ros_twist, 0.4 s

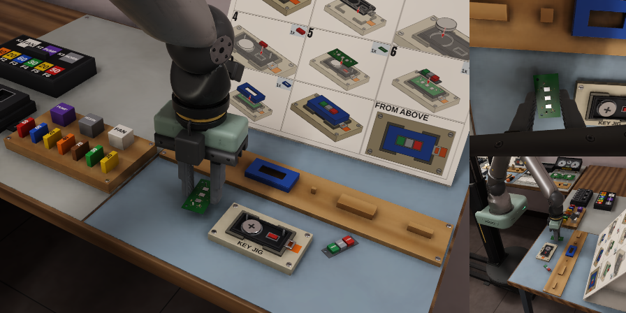R 498 -158 32, 0 0 -100, 14 -99 0, 31. Camera 36 -449 510, 70 37 -61, 49 -87 3

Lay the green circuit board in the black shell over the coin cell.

twist: {linear: {x: -0.010, y: -0.062, z: 0.048}, angular: {x: 0.00, y: 0.00, z: -1.27}}
gripper: {position: 0.028}
